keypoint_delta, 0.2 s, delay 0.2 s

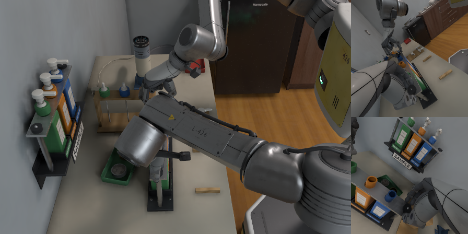R -61 679 828, 1 100 1, -100 1 -3, 28, tips 15 28 134, 26 72 135, 7 73 135, -11 46 60. L -57 680 573, 1 100 -1, 0 -1 -100, 27, tips 15 -30 134, 26 -73 136, 7 -73 135, -11 -47 60. Base. Camera 1638, -1 66 75, 100 2 0

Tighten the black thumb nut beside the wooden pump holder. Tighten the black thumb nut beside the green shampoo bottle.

R500500501491500535509500467t500500500i500501500m500501500r500497511 L501498500532501511465500495t500502500i500500500m500500501r500503507 B500500500
